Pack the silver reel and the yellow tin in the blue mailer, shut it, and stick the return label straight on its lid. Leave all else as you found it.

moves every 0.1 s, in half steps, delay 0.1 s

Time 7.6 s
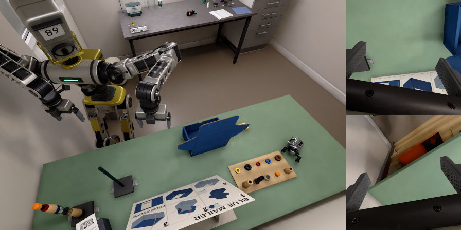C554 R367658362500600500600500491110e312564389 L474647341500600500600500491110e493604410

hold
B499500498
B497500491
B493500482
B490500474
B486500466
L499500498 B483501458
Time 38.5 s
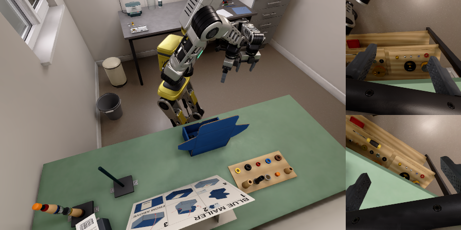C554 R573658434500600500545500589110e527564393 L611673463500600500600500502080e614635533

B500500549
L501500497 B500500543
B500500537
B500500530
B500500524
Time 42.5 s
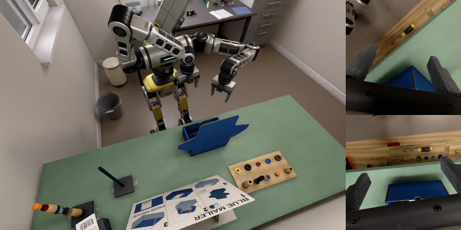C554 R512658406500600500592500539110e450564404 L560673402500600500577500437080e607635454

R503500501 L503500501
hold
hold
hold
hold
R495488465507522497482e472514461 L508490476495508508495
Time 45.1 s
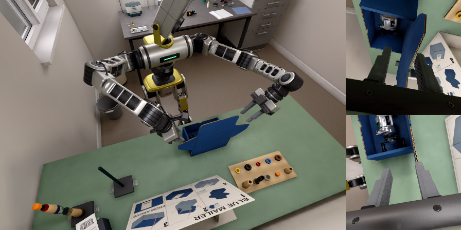C554 R501649330543589513528500404037e422596371 L575650352444581483528500404038e593630428

R534524470 L503526463
R535536478 L492534469
R526538495 L481534484
R519534504 L478530493
R515530505499502498463 L483526494500498500462
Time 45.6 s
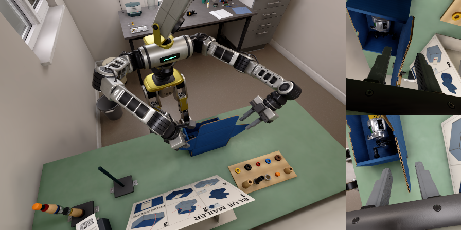C554 R507656326543589513528500404037e430601367 L573656346444581484528500404038e588631423

R509520501500510500500 L492516495500488500500
R502506499500520500500 L497504499500480500500
R499500509500530500500e475486507 L497500508500470500500
R496500517500538500500e466482511 L495500515500462500500
R498500518500540500500e470482511 L491500516500460500500
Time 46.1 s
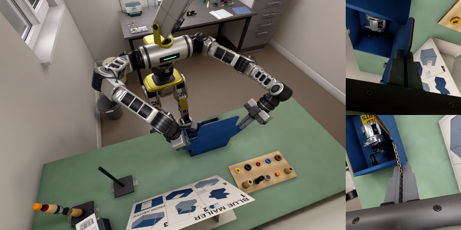C554 R509660327545589506514500401002e428600368 L570660345447581476542500409002e592636428

R500500517500540500500e478484510 L492500514500460500500
R501500515503540501500e487482511 L493498511500460500500e526502539
R501500515503542501500e495482510 L493498509502460499500e522496535
R503500514503542501500e499486509 L490500508502458499500
R504500511501542502500e502488506 L490500508500458500500
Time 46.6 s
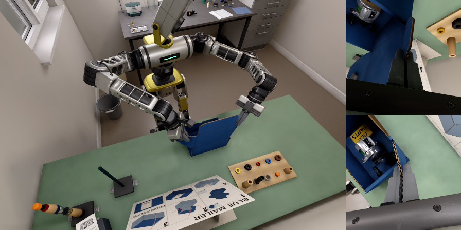C554 R509660332545589489476500403002e423595371 L568660349460581457573500431002e601639440

R505500513501542502500e508490503 L490500508500460500500
R507500512503540501500e515486505 L489500506502460499500
R506502511503540501500e519486506 L489500504502458499500
R508500510503542501500e524484508 L489500504500460500500
R509500512503542501500e531484508 L488500502500460500500
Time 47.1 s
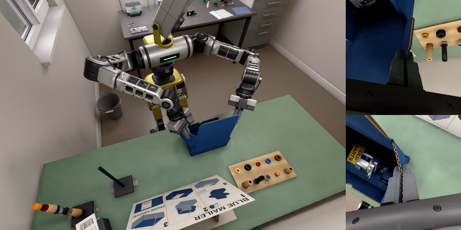C554 R511660335537589472441500419002e425592373 L565660351480581445594500465002e603638444

R508500510503542501500e531490503 L488498502500460500500
R510500509502542499500e534490504 L488500502500460500500
R510502509502540499500 L487500501500460500500
R510502509497540499500 L488500502497460499500
R509504512493540498500e540486510 L487502505493460498500
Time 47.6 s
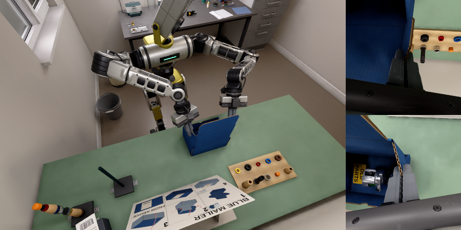C554 R513660337524589460414500449002e434587375 L562660351502581441600500503002e601637440

R506508517486536492500e531492508 L485506512484464497500
R502512523479528489500e528488513 L487510516476472494500
R497516527470518490500e522496509 L489516521469482492500
R495520526466510489500e522504502 L492520524465492492500
R493524526463504488500 L492522524463498488500
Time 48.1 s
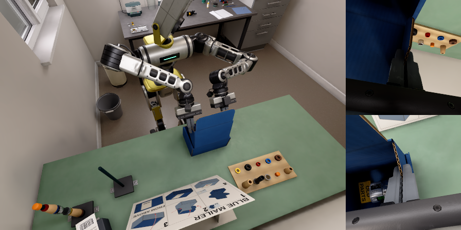C554 R515662342516578439403500475002e443584378 L558662355523567430595501532002e600640438

R490526525463502488500 L492522524463498488500
R491528522463502488500e542532486 L493524522463498488500
R493526520466502489500e543546479 L494524519466500489500
R497518514480500493500 L498514511480500493500
L500504504
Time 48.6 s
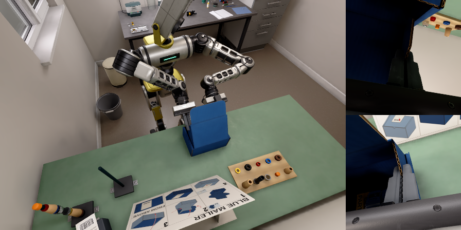C554 R513668348522549416403503476002e453590376 L556669361529535411595503532002e602652447

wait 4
L501498497
hold
hold
hold
L502500499500500500518
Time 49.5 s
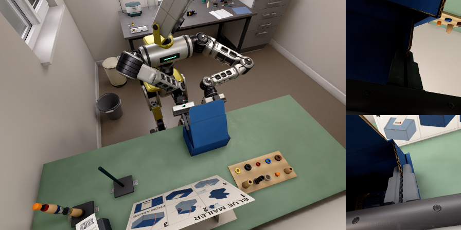C554 R513669349523547414403503476002e455591376 L556669362529532410595503532002e602652448

hold
L500500500
hold
L495494515
L487484544
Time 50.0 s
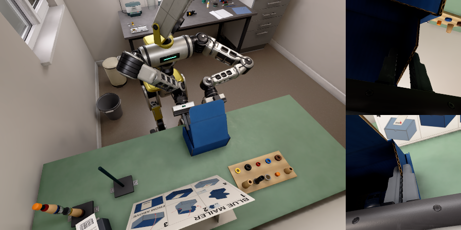C554 R513669349523546414403503475002e455591376 L556669361529532410595503532020e602652448

L486476548497510497503
L495472526491530488500
L502470506487546483503e537458591
L506470498485552482500e531452599
L505470496485552482503e523456594
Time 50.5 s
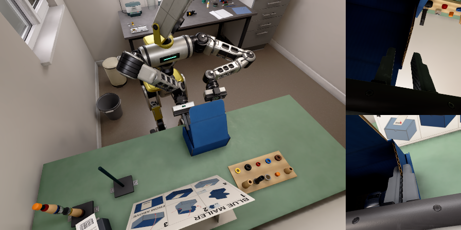C554 R513669349523546414403503475002e455591376 L554662369513526404599497513026e608647461

L506472498485552482500e511464581
L506472500485554482503e505472569
L508472499485554482500e502478551
L509472501485552482503
L507472502485552482500
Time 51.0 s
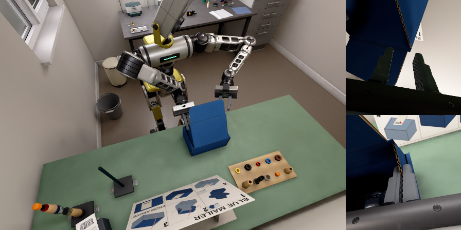C554 R513669349523546414403503475002e455591376 L556654368468513406592479466032e611638481

L506476504485552482503
L507476506485554482500e500516483
L509474507485554482503e500514466
L509476507485552482500
L505476507483552483503
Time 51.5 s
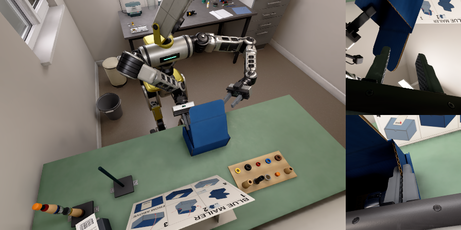C554 R513669349523546414403503476002e455591376 L559647370429510431560458432041e611639479

L502480506485552482500
L492486501488542485500
L474494493495524491500
L460502485
L455506483500502500500
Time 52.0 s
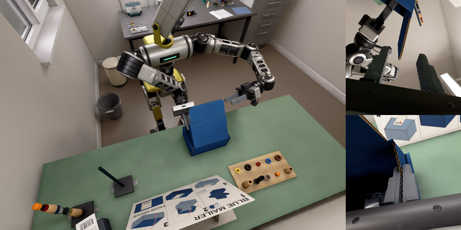C554 R513669349523546414403503476002e455591376 L557643370409515462523443421044e609640462

L465506487500500500460
L485502495500500500460
L499500498500500500460
L500498500500500500489
hold
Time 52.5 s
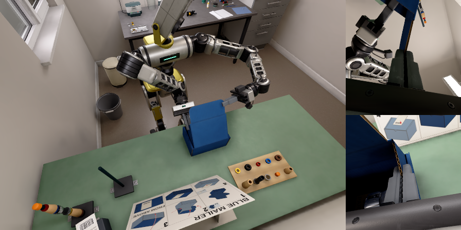C554 R513669349523546414403503476002e455591376 L551644367408515463522443421002e608641459

L500500500
R500502500502500499518 L500500500498500501500
L500500500496500500500
R495492515 L500500500495500498500
R487476544 L500500500493500498500
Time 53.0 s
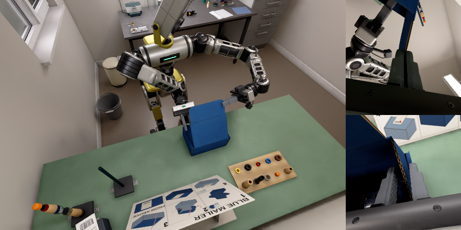C554 R513669349523547415403503476020e455592376 L551644367408514462523441422002e608641459

R478478571509498496488e488476513 L500500500493500498500
R469498589524492489500e467482502 L500500500495500498500
R486514587535488485489e460498490 L498504505488500496500
R522518575538486481500e473512485 L496514517473500491500
R561520560540486481500e491524482 L494522524462502489500
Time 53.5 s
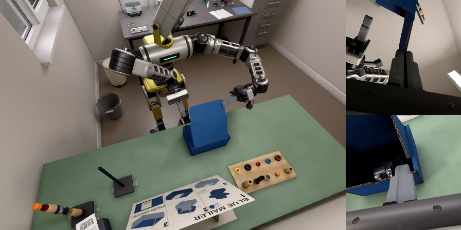C554 R509668370533559427406517471000e449588376 L550644368409513460521433429002e609642460

R592520546540486483500e508534482 L494524519456502487500
R586512529531488486500e514530486 L495522515456500487500
R544504513514494492500 L497522514456500487500
L496524512456500487500
L497524510456500487500
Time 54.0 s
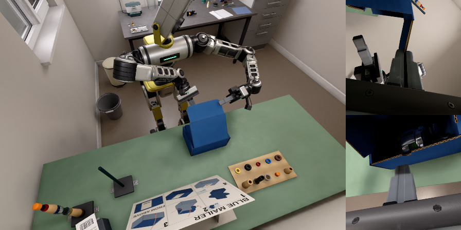C554 R525671379547571447412535470000e450594373 L549650373410507457512409461002e609648467

L497524508456500485500
L498524507456500485500
L498526505458500486500
L499526503458500486500
L498526501456500487500
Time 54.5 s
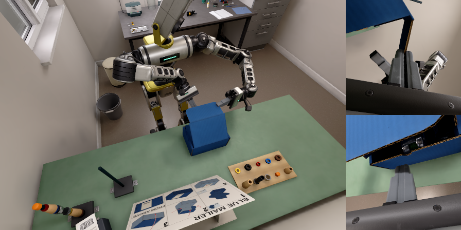C554 R525671379547570447412535469000e450594373 L548657375410499456500400501002e607655471

L500526500456500487500
L499526498458500486500e490522495
L500524496458500486500
L502524493456500487500
L502524493456498485500
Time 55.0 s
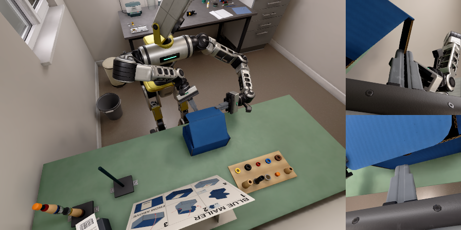C554 R525671379547570447412535469000e450594372 L548663375410492458489410541002e604662470

R507496491 L501522491458498486500
R517484477 L503520490458498486500
R520478467 L503516490468498489500
R520480467 L500510496485500493500
R517488472e494496502
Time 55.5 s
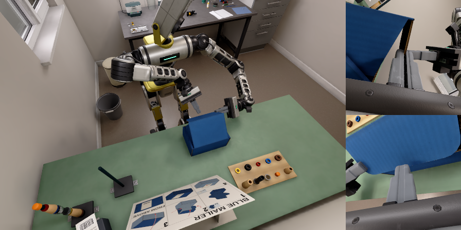C554 R528668373547571447412535469000e448593372 L549668373409487461480431570002e599670466

R511502479
R506508487
R502506493
hold
hold
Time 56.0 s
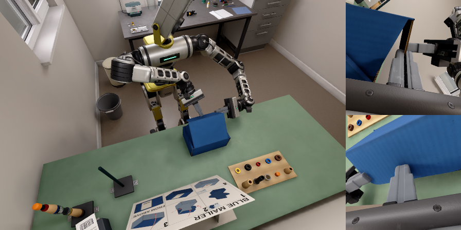C554 R531668369547571447412535469000e448594372 L549668373409487461480432570002e599670466

L499500498500500500513
hold
hold
hold
L507500502
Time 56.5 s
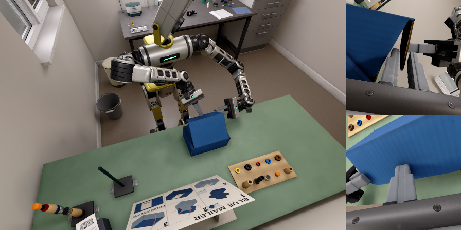C554 R531668370547570447412535469000e448594372 L549668373409487461480432570015e599671466

L537504514
L567504518503500497510
L571492484514502482500
L563476442526502467510
L556470423534502459500
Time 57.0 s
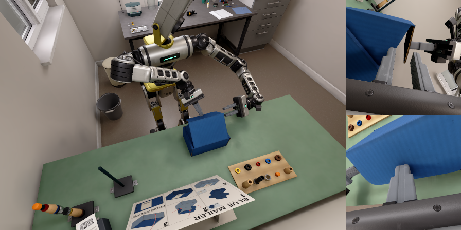C554 R531668370547570446412535469000e448594372 L562667371408498461474429565035e601666466

L550474423535504457520
L527484425532504460500
L500498425530502461528
L466514427530502461500
L442524432527502464513
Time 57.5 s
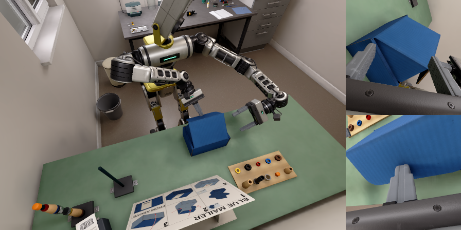C554 R531668370547570446412535469000e448594372 L569663351415543471448427544083e598647439

L427532442523502470500
L420534453519500476500
L418536465513500484500
L421538477507500491500
L442538499504500494500
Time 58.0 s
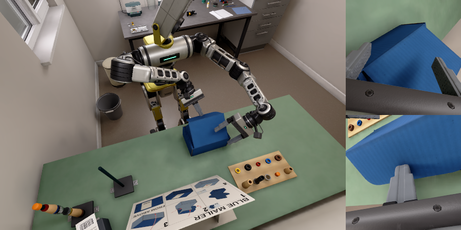C554 R531668370547570447412535469000e448594372 L548672338427566482432434532096e584640420

L466532517
R502508493 L487520516
R504516488 L496508506497500499500
R505520485 L500502500497500499500
R505520485 L500502500497500499500
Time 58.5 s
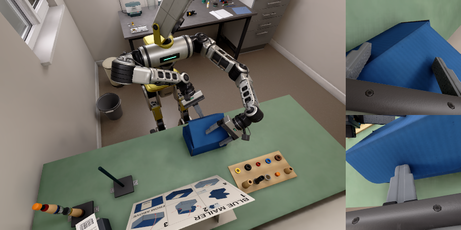C554 R531670368547570447412535469000e448595372 L542678340429568482431436532096e585644421

R504518483 L501500502496500500500
R505518485 L501502502493500498500
R504516488e506506498 L499504503488500496500
R503514492 L498508505483502494500
R500512500 L500510504478502493500
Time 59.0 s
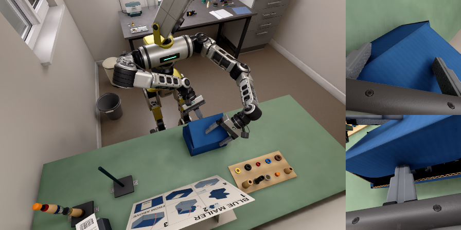C554 R532674365547571447412535469000e449598370 L541678340430568476429440537096e587645424

R498510507 L500512504476502492500e526506529
R497508510 L500512504473500491500e527506531
R498506511 L500510504470500490500e524514534
R497504514 L500512504463502486500e525516538
R494500519 L500512504458502484500e525520544
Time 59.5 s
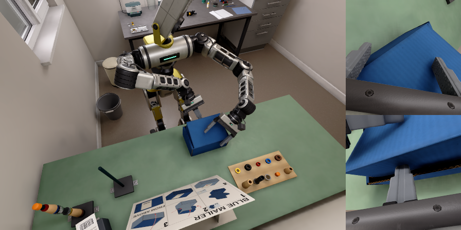C554 R531677367547571447412535469000e450600370 L541679341435564459425456550096e594647432

R483480545 L500512504456502485500
R466464562504502499510e490468514 L499510503453502484500
R446466514516512498500e439474502 L499510503454500485500
R431478447532524494521e384494488 L500512500461500487500
R422484418540530491500e361508488 L501512497478500491500
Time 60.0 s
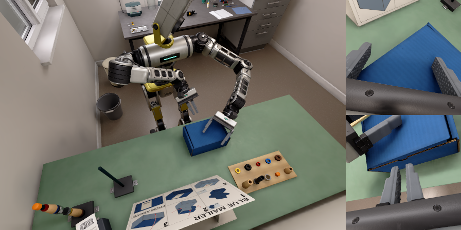C554 R522671374544574450410539478021e445595371 L541680342442549435422490562096e599653443

R418486420540530491509e365516500 L499502498492502495500
R416488425538528492500e376522511 L503476501
R413490428531526491500e383530519 L506450504503500497470
R412490431516518485500e380540528 L513444512514500486500
R408490432501510480500e381550541 L522456519528500472460
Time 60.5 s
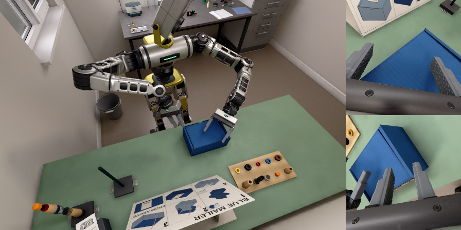C554 R498667352541584465414549516030e409600372 L542674342444549433422496562075e601652445

R405492435494508479500e385556552 L528466524535500468467
R403494441492508479500 L531470527537502467460
R402496443492508479500 L535472530539502466467
R398498445492508479500 L533472530537500467500
R396498445492508478500 L520484518523500481500
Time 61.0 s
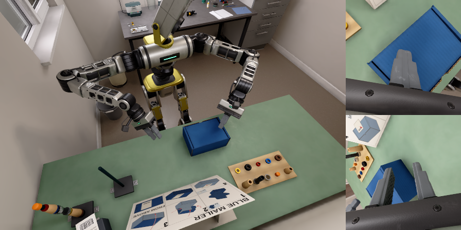C554 R472665335554572458427566519030e379617387 L551665349464582455422500562000e601635439

R396498445493508477500 L507494506
R396498445494508479500 L501502502502500499500
R396496445492508479500
R396498445492508479500
R398498445492508479500
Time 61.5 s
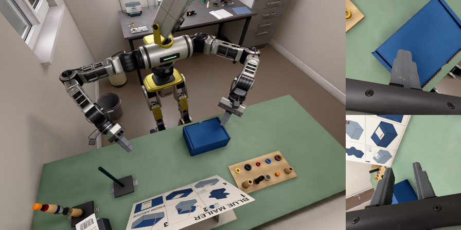C554 R443665320565556449445581519030e365632406 L552663351469587461422500562000e599630436

R405500442492508479500
R415502438492510479500
R425502432489524483500
R434506427487540488500
R442510421486550492500
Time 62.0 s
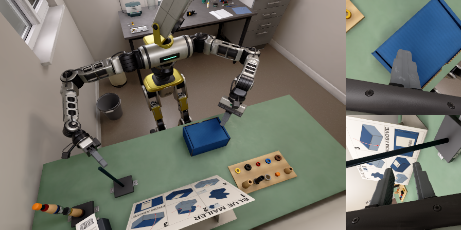C554 R418665303564539434464591519030e364634409 L552663351469587461422500562000e599630436

R448512419487554494500
R459512426489550493500
R468512433489546493500
R470512432490546495500
R467516425487550494500
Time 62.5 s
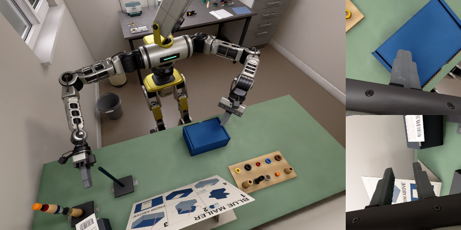C554 R405668283529528408479595523030e368630400 L552663351469587461422500562000e599630436

R471514434487546494500e543506439 Le502500499
R487508466492526497500
hold
hold
R504500499
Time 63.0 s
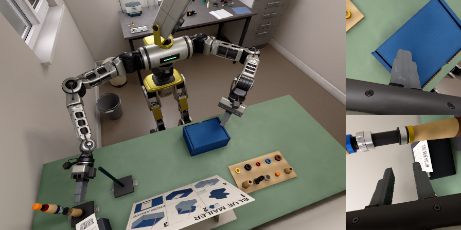C554 R400670272505521402487597520030e376630389 L552663351469587461422500562000e599630436

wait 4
R502500499
hold
hold
R503532484502498499500
R503564469502494499500
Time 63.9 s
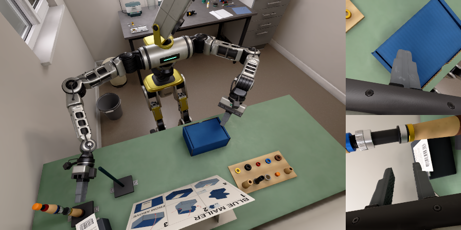C554 R400670272505521402487597520030e376630388 L552663351469587461422500562000e599630436

R504574464502494499500 L500502500
R504564464499496498500
R507540461
R507520457502498499500
R507506461
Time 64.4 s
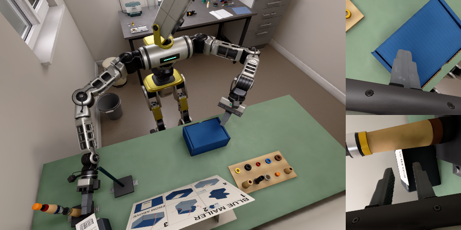C554 R402686262509521403488597520030e387640379 L552663351469587461422500562000e599630437

R503502473500502500470
R501498487
R500492496500500500500
R497498499
R498490501
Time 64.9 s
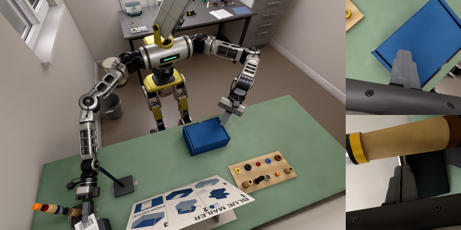C554 R403685256509521403488597520000e393644375 L552663351469587461422500562000e599630437

R500476504
R499464509
R497454514
R496448519
R500446522
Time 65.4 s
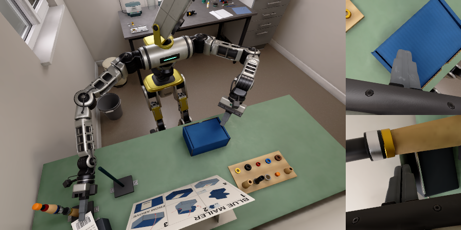C554 R402678258509522403488597521000e388638377 L552664351469587461422500562000e599630437

R504450522
R514464525
R524478529
R534486532
R535492531e484496515
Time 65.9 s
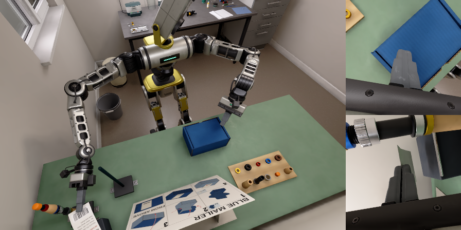C554 R405667265509522403488597521000e382627382 L552664351469587461422500562000e599630437

R522496519
R507500506
hold
hold
B499500500
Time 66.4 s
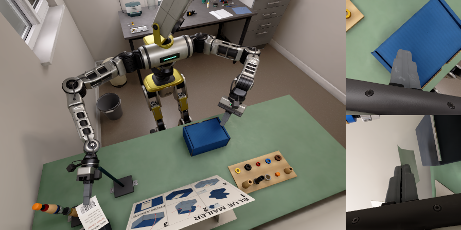C554 R410666269509522403488597521000e380627385 L552664351469587461422500562000e599630437

B490500500
B475500500
B461500501
B454500501
R499498503 B455500500
